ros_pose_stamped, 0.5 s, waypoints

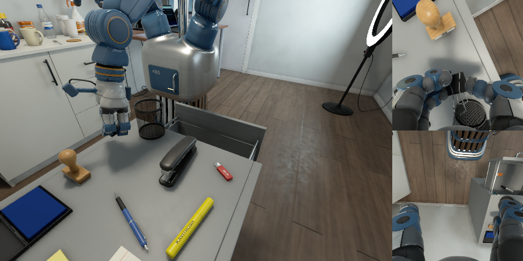R 411 -91 568, 0 0 -100, 0 100 0, 115, tips 0 -72 116, 15 70 117, -15 70 117. L 655 207 310, 26 -1 -96, -40 -91 -10, 20, tips 0 22 106, 15 -17 106, -16 -24 110. Camera 879 565 569, -72 -38 -58, -48 88 3
right_pose: {position: {x: 0.4108, y: -0.0909, z: 0.5676}, orientation: {x: 0.000, y: -1.000, z: 0.000, w: 0.000}}
right_gripper: {position: 0.1146}
right_thumb: {thumb_x: 0.0000, thumb_y: -0.0716, thumb_z: 0.1157}
right_index: {index_x: 0.0153, index_y: 0.0705, index_z: 0.1174}
right_middle: {middle_x: -0.0153, middle_y: 0.0705, middle_z: 0.1174}
left_pose: {position: {x: 0.6554, y: 0.2069, z: 0.3104}, orientation: {x: -0.968, y: 0.212, z: -0.131, w: 0.025}}
left_gripper: {position: 0.0197}
left_thumb: {thumb_x: 0.0000, thumb_y: 0.0218, thumb_z: 0.1065}
left_index: {index_x: 0.0152, index_y: -0.0168, index_z: 0.1065}
left_middle: {middle_x: -0.0161, middle_y: -0.0242, middle_z: 0.1104}

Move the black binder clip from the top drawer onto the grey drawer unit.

right_pose: {position: {x: 0.4105, y: -0.0909, z: 0.5676}, orientation: {x: 0.000, y: -1.000, z: 0.000, w: 0.000}}
left_pose: {position: {x: 0.6502, y: 0.2071, z: 0.2771}, orientation: {x: -0.968, y: 0.211, z: -0.133, w: 0.026}}
left_gripper: {position: 0.0060}
left_thumb: {thumb_x: 0.0000, thumb_y: 0.0203, thumb_z: 0.1060}
left_index: {index_x: 0.0152, index_y: -0.0192, index_z: 0.1080}
left_middle: {middle_x: -0.0132, middle_y: -0.0172, middle_z: 0.1069}
